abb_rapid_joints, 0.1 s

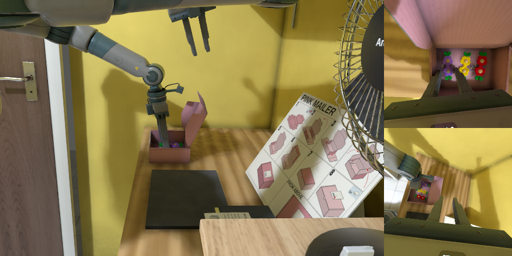R joints 96 19 -80 95 -112 88 23, 726 -7 369, 51 9 -85, 69 -64 34, 30. L joints 85 23 -114 73 -90 55 16, 734 144 17, 14 -10 -99, -58 -81 0, 41. Torso joints 754. Base. Camera -41 -614 416, 74 60 -30, 64 -76 5
T_ROB_R: MoveAbsJ [96.5,18.6,-79.8,94.6,-111.6,88.2,23.2], vmax, fine, tool0;
T_ROB_R: g_MoveTo 30.2;
T_ROB_L: MoveAbsJ [84.9,23.3,-113.6,72.9,-89.8,54.5,15.9], vmax, fine, tool0;
T_ROB_L: g_MoveTo 41.2;
Set_torso [753.9];
Set_base [0.0,0.0,0.0];

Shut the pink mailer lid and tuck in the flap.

T_ROB_R: MoveAbsJ [96.5,18.7,-79.8,94.8,-111.6,88.3,23.3], vmax, fine, tool0;
T_ROB_L: MoveAbsJ [85.8,23.7,-113.5,74.1,-89.9,55.0,16.6], vmax, fine, tool0;
